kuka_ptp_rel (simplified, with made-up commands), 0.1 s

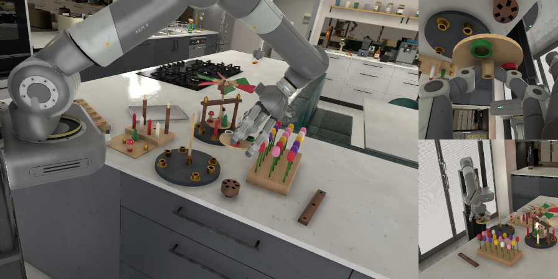R joints 21 45 10 75 -33 112 76, 569 -89 211, -47 30 -83, -58 -82 3, 13, tips 0 -20 175, 30 95 176, 0 17 177, -30 97 176. Torso joints 880. Base. Camera -23 -698 569, 56 71 -43, 82 -56 14

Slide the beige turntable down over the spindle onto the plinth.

PTP_REL {A1 -1.15, A2 -1.49, A3 2.78, A4 1.37, A5 -3.71, A6 1.04, A7 -2.63}
GRIP(0.0)
